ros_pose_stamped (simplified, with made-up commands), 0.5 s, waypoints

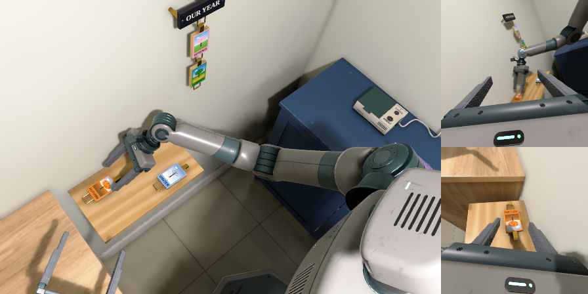R 732 -25 930, 37 61 -70, 86 -51 0, 80. L 553 192 1136, 39 -92 -7, -86 -34 -37, 128. Base. Camera 245 263 2062, 20 -45 -87, -83 -55 9
right_pose: {position: {x: 0.7317, y: -0.0253, z: 0.9299}, orientation: {x: -0.802, y: -0.457, z: -0.335, w: 0.188}}
right_gripper: {position: 0.0798}
left_pose: {position: {x: 0.5526, y: 0.1922, z: 1.1357}, orientation: {x: 0.522, y: -0.512, z: 0.631, w: 0.260}}
left_gripper: {position: 0.1280}
base: {forward: 0.0000, left: 0.0000, turn_left: 0.000}

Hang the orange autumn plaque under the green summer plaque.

right_pose: {position: {x: 0.7396, y: -0.0081, z: 0.8878}, orientation: {x: -0.803, y: -0.455, z: -0.335, w: 0.190}}
left_pose: {position: {x: 0.5527, y: 0.1922, z: 1.1358}, orientation: {x: 0.522, y: -0.512, z: 0.631, w: 0.260}}
